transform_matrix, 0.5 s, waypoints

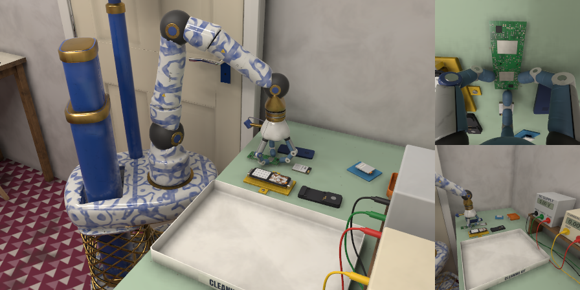R 390 -119 4, 3 -5 -100, 92 40 1, 39, tips 0 -31 132, 23 14 132, -21 12 131. Base. Camera 53 -1119 698, 13 84 -52, 99 -16 -1
matrix: -0.402 0.915 0.033 0.390 0.914 0.403 -0.051 -0.119 -0.060 0.009 -0.998 0.004; gripper: 0.039; thumb: 0.000 -0.031 0.132; index: 0.023 0.014 0.132; middle: -0.021 0.012 0.131
base: 0.000 0.000 0.000

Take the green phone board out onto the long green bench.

matrix: -0.402 0.915 0.035 0.390 0.913 0.404 -0.050 -0.119 -0.060 0.011 -0.998 0.003; gripper: 0.048; thumb: 0.000 -0.033 0.135; index: 0.029 0.017 0.136; middle: -0.029 0.017 0.135
